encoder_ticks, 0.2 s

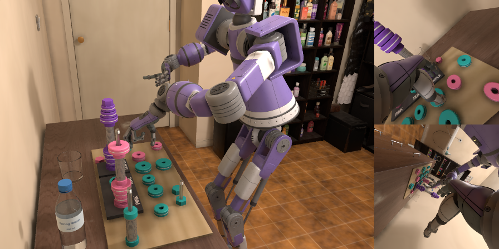R joints -42 56 38 108 -21 59 -14, 329 -352 204, 94 30 -15, -30 95 0, 96, tips 15 -12 123, 21 106 124, 4 106 125, -13 107 122. L joints 87 40 -96 114 30 -68 78, 466 66 96, -1 0 -100, -98 18 1, 65, tips 15 -7 124, 24 -86 126, 6 -87 125, -10 -40 66. Torso joints 485. Base. Camera 666 1133 677, -30 -85 -42, -95 32 3
1568,2683,2478,3273,1813,2719,1887,96,15,-12,123,21,106,124,4,106,125,-13,107,122,3035,2499,958,3350,2384,1273,2934,65,15,-7,124,24,-86,126,6,-87,125,-10,-40,66,485,0,0,2048

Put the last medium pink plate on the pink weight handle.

1568,2682,2478,3274,1813,2720,1886,96,15,-12,123,21,106,124,4,106,125,-13,107,122,2995,2434,952,3282,2345,1289,2944,65,15,-7,124,23,-87,126,6,-87,125,-10,-41,65,485,0,0,2048
